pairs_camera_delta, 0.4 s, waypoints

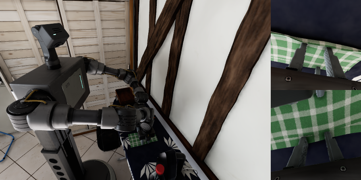R 71 377 962, -2 82 57, 96 -14 25, 35. L 48 333 1029, 9 97 23, 96 -14 25, 35. Base. Camera 1760, 1 -85 -53

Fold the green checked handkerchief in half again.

R: position x=+0 y=+1 z=+2 rotation rx=+0.4 ry=+0.0 rz=+0.0 grip=-8 | L: position x=+0 y=+3 z=+2 rotation rx=+0.0 ry=+0.0 rz=-0.1 grip=-8 | base forward=+0 left=+0 turn_left=+0.0
